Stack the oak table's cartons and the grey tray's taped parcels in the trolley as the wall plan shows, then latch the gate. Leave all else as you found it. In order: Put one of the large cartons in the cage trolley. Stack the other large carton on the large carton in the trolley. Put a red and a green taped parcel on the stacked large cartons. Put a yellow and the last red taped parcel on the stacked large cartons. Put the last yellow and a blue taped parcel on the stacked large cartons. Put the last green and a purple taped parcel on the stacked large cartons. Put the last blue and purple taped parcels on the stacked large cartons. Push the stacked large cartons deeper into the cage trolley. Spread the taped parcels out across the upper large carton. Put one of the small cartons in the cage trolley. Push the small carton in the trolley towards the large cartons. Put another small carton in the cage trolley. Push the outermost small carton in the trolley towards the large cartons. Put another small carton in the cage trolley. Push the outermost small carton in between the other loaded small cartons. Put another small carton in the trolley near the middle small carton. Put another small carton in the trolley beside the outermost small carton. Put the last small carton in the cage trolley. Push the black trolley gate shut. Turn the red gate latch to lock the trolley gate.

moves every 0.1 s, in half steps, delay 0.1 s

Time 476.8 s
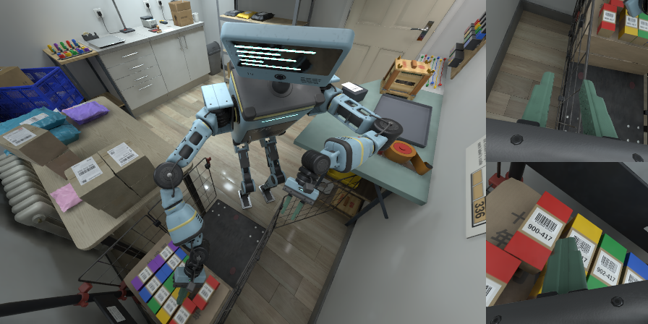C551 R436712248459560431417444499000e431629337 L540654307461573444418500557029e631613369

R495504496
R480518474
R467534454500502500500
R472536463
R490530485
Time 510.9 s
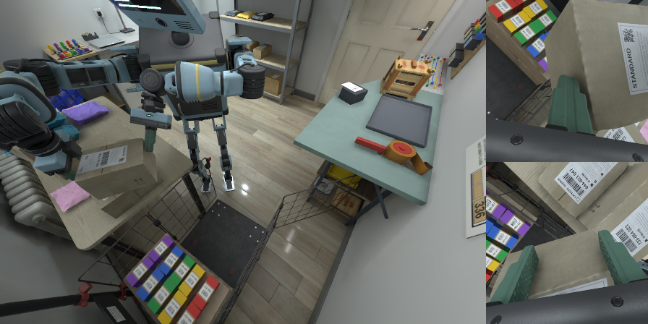C551 R374608330488598515468482593066e337561385 L422605346480574436403475502000e508572395

B501501516
B501501517
B501501517
B501502516
B501502515
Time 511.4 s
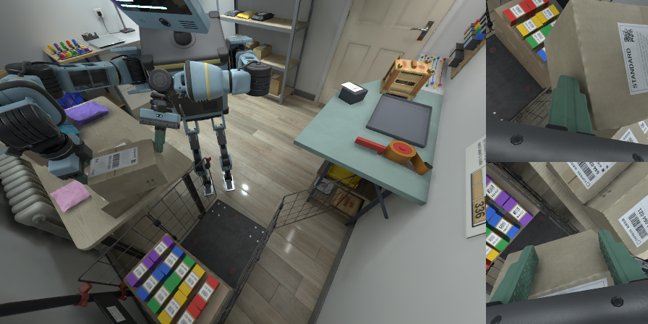C551 R384608326487598514462482591066e344561379 L431605345484574435403475496000e514572400

B501501514
B501501513
B500501511
B500500508
B500500506
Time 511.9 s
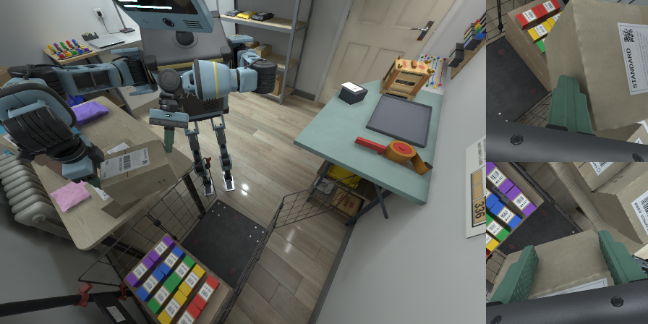C551 R393608324486598514457482588066e351561374 L439605345487574434404475490000e519572404

hold
B500500501
B501500502
B501501505
B500501508
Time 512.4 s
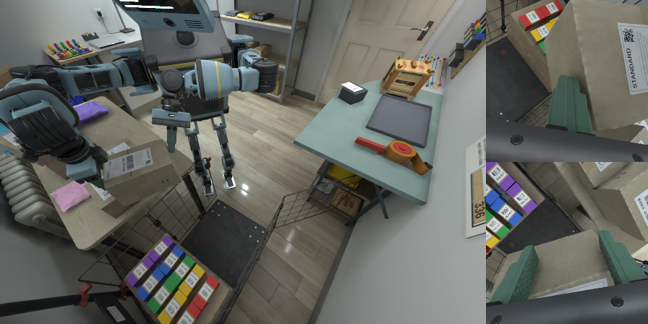C551 R395608323486598513456482588066e352561373 L441605345488574434404475489000e520572405

B500501510
B501501512
B501501513
B501501515
B501501516
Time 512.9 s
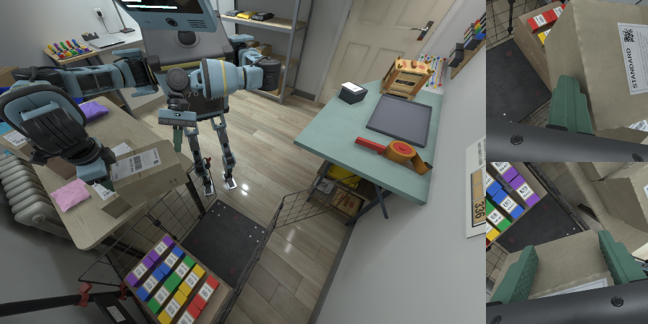C551 R402608321486598513453482586066e357561370 L447605345491574434404475486000e524572408

B501501517
B501501516
B501501516
B500501515
B500501514
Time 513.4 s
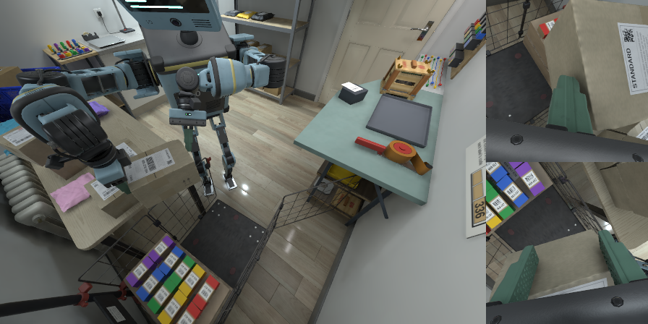C551 R412608319485598512447482583066e364561365 L456605345495574433405475480000e529572413

B501501512
B501501510
B500501508
B500501505
hold
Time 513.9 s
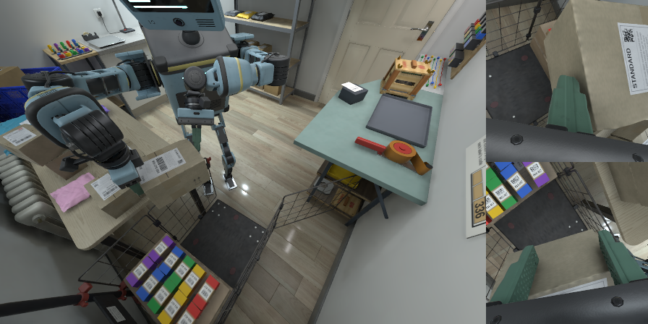C551 R420608318484598511444482581066e370561362 L463605346498574433406475475000e532572417

B500500501
B500500503
B501500506
B501500508
B501501510
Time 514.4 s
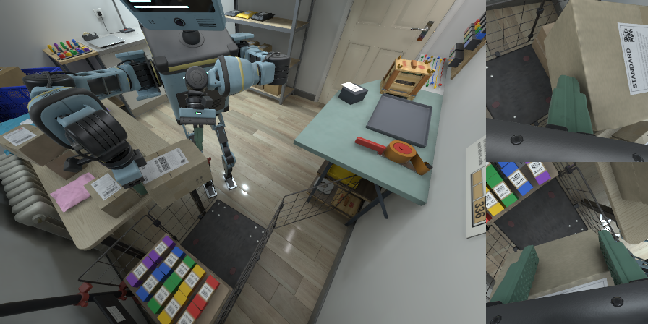C551 R422608318484598511443482580066e372561361 L464605347499574433407475474000e533572418

B500501512
B500501514
B501501516
B501501516
B501501516
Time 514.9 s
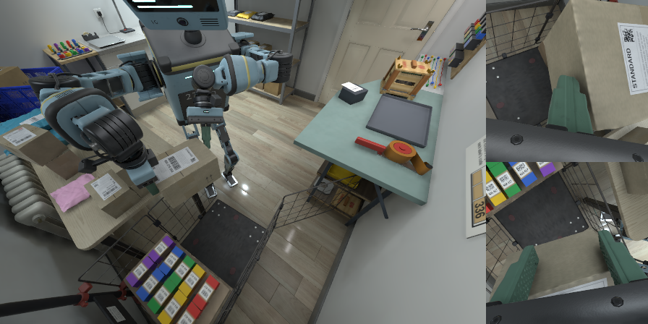C551 R431608317484598510439482577066e378561358 L471605348502574433408475470000e537572423

B501502516
B501502516
B501501515
B501501514
B500501512
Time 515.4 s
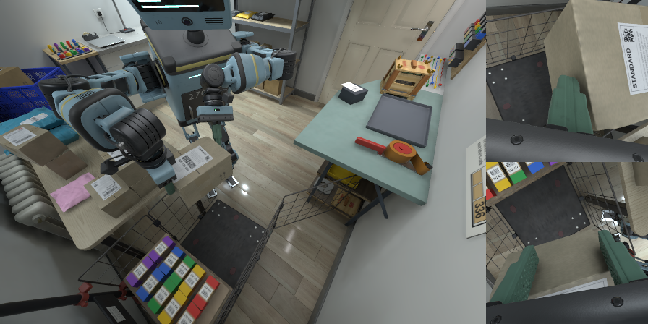C551 R442608317483598509434482573066e387561354 L480605350506574433410475464000e541572429

B500500509
B500500507
B501501505
hold
B500500501
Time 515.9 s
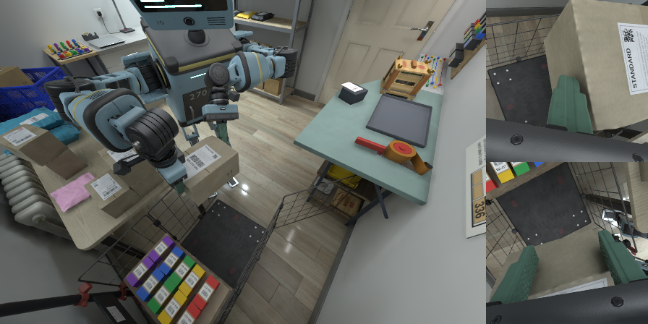C551 R448608317483598509432482571066e392561352 L485605352508574434411475461000e543572432

B500500503
B500500506
B500500509
B501501511
B501501513
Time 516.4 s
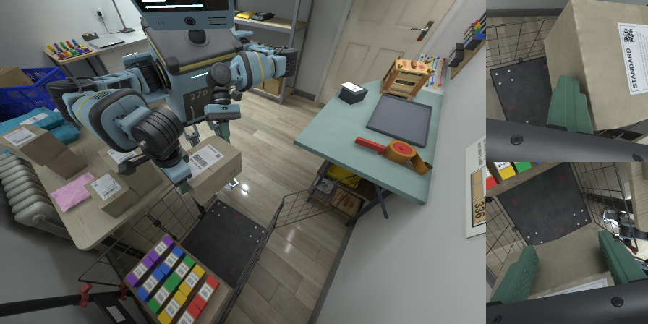C551 R451608317483598508431482570066e394561351 L487605352509574434412475460000e544572434

B501501514
B501501516
B501502517
B501502516
B501501516
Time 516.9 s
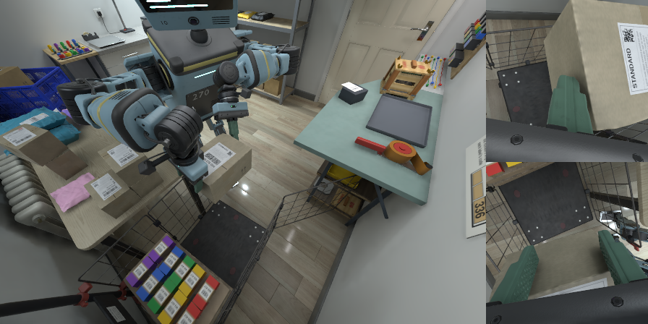C551 R461608318482598507427482566066e402561349 L495605355513574434414475455000e547572440

B500501515
B500501514
B501501513
B501501511
B501501509
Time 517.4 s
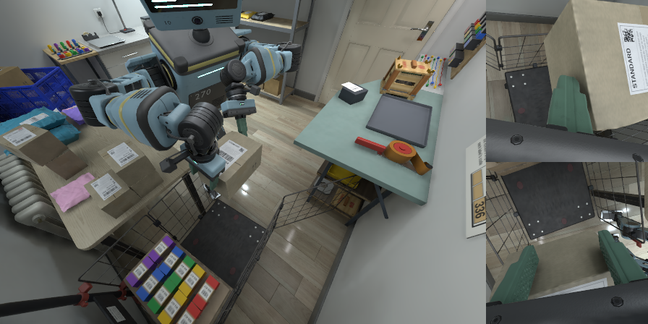C551 R471608320482598506423482561066e410561347 L503605359517574435417475450000e550572446

B500500506
B500500503
B500500502
B500500504
B500501507
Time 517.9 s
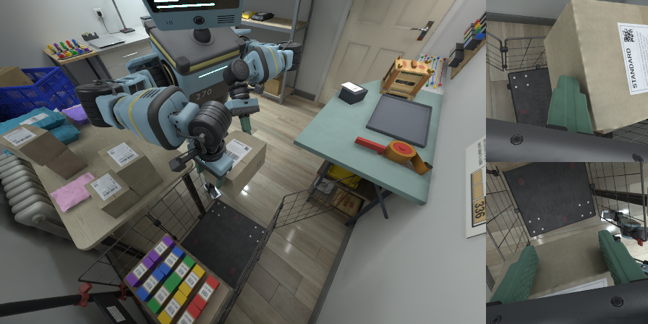C551 R474608320482598506422482560066e413561346 L506605360518574435418475448000e551572449

B501501511
B501501513
B501501514
B501501514
B501501512
